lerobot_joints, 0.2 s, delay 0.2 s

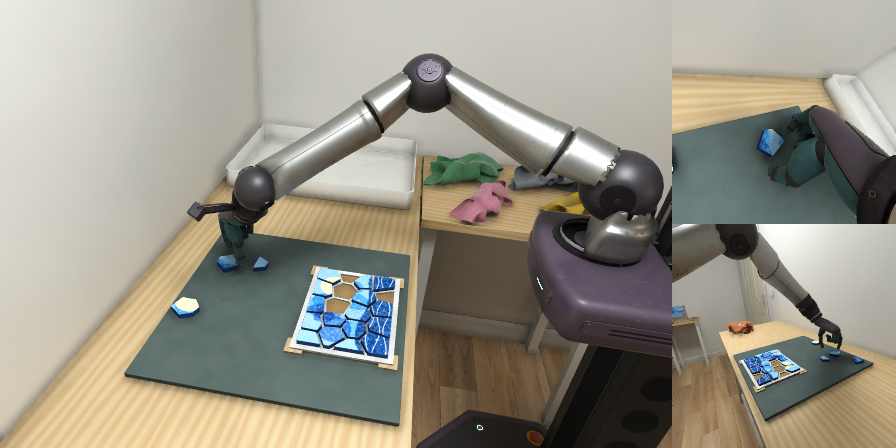R joints 19 73 44 65 86 -60 -79, 733 -47 59, 0 -1 -100, 64 -77 1, 34, tips 15 13 124, 15 81 126, 6 43 74, -9 40 66, -22 39 59. Torso joints 723. Base. Camera 401 736 659, 12 -84 -53, -98 -18 5
{"j1.pos": 19.0, "j2.pos": 73.2, "j3.pos": 44.5, "j4.pos": 64.7, "j5.pos": 85.9, "j6.pos": -60.2, "j7.pos": -79.3, "grip.pos": 35, "thumb_x.pos": 15.0, "thumb_y.pos": 13.1, "thumb_z.pos": 124.2, "index_x.pos": 15.1, "index_y.pos": 80.7, "index_z.pos": 125.6, "middle_x.pos": 6.3, "middle_y.pos": 43.1, "middle_z.pos": 74.0, "ring_x.pos": -9.5, "ring_y.pos": 39.9, "ring_z.pos": 66.3, "little_x.pos": -21.6, "little_y.pos": 39.2, "little_z.pos": 59.2, "t1.pos": 722.7, "forward.pos": 0.0, "left.pos": 0.0, "turn_left.pos": 0.0}

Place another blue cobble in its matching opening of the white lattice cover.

{"j1.pos": 16.8, "j2.pos": 76.7, "j3.pos": 43.9, "j4.pos": 57.6, "j5.pos": 86.5, "j6.pos": -61.2, "j7.pos": -80.1, "grip.pos": 35, "thumb_x.pos": 15.1, "thumb_y.pos": 12.8, "thumb_z.pos": 124.2, "index_x.pos": 15.1, "index_y.pos": 80.9, "index_z.pos": 125.6, "middle_x.pos": 6.3, "middle_y.pos": 43.1, "middle_z.pos": 74.1, "ring_x.pos": -9.5, "ring_y.pos": 40.0, "ring_z.pos": 66.4, "little_x.pos": -21.5, "little_y.pos": 38.9, "little_z.pos": 58.8, "t1.pos": 722.7, "forward.pos": -0.2, "left.pos": -0.1, "turn_left.pos": 0.0}
